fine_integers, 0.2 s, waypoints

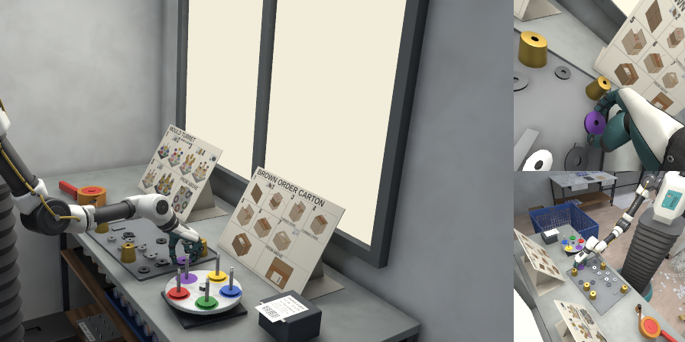R 537 -367 18, 0 0 -100, 91 -42 0, 43, tips 15 16 124, 24 74 125, 7 73 125, -10 40 63, -21 39 57. Base. Camera -618 -1399 827, 79 53 -31, 58 -81 7
53706,-36730,1830,-26436,-16960,-42,4280,1504,1588,12425,2413,7410,12526,656,7327,12492,-963,4003,6296,-2099,3907,5697,0,0,0

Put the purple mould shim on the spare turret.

53678,-36801,2441,-26421,-16945,-7,2802,1493,2034,12425,2309,7104,12526,605,7144,12451,-963,4103,6096,-2142,3936,5590,-14,-3,-4
